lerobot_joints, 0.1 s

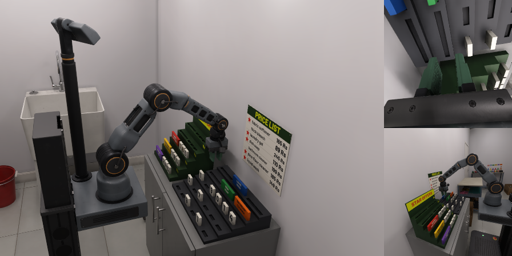R joints -5 33 91 1 56 -85, 557 45 184, 0 1 -100, -100 1 0, 25. Torso joints 523. Base. Camera -90 -1188 978, 35 84 -42, 93 -37 4
{"j1.pos": -5.0, "j2.pos": 33.0, "j3.pos": 91.0, "j4.pos": 0.5, "j5.pos": 56.2, "j6.pos": -84.5, "grip.pos": 27, "t1.pos": 522.8, "forward.pos": 0.0, "left.pos": 0.0, "turn_left.pos": 0.0}

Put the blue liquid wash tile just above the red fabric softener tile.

{"j1.pos": 0.7, "j2.pos": 36.5, "j3.pos": 85.4, "j4.pos": 0.2, "j5.pos": 58.1, "j6.pos": -90.1, "grip.pos": 27, "t1.pos": 522.8, "forward.pos": 0.0, "left.pos": 0.0, "turn_left.pos": 0.0}
